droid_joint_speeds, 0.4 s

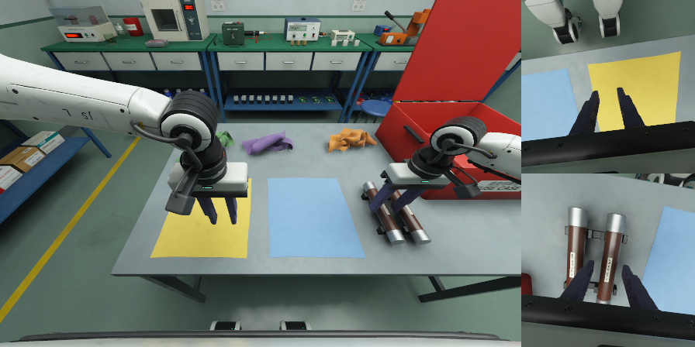R joints 72 71 -78 106 -97 86 -145, 422 -374 843, 0 0 -100, 0 100 0, 57. L joints 110 30 -107 121 -78 75 -93, 348 88 919, 0 0 -100, 0 100 0, 36. Torso joints 333. Base. Head 0 48. Camera 149 0 1300, 67 0 -74, 0 -100 0

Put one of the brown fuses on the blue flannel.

[-0.06, -0.01, -0.03, -0.02, -0.04, -0.08, 0.00, 0.56, -0.01, 0.05, -0.04, 0.09, -0.06, -0.04, 0.04, 0.72, 0.000, 0.000, 0.000, 0.000, 0.00, 0.00]
